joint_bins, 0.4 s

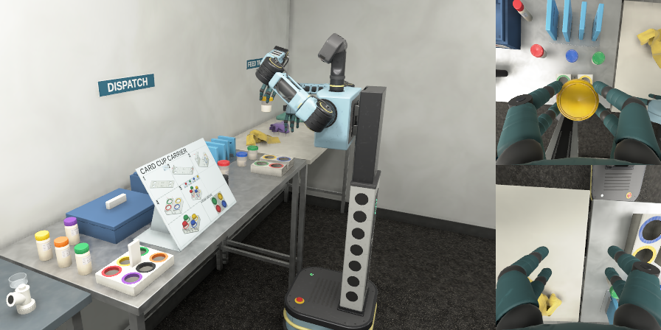R joints 101 90 -95 130 -86 94 130, 349 -340 1015, 0 0 -100, 0 100 0, 83, tips 19 -50 131, 19 49 131, -19 50 131, -19 -50 131. L joints 127 -2 -89 79 -71 94 -8, 413 -102 1212, 29 0 -96, 0 -100 0, 41, tips 19 27 130, 19 -29 131, -19 -32 131, -19 30 131. Torso joints 720. Base. Camera -272 1728 1530, 37 -87 -32, -92 -39 0

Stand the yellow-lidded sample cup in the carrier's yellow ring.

128 128 128 128 128 128 128 191 128 128 128 128 128 128 128 128 128 128 128 128 128 128 128 128 128 128 128 59 128 128 128 128 128 128 128 128 128 128 128 128 128 127 102 130
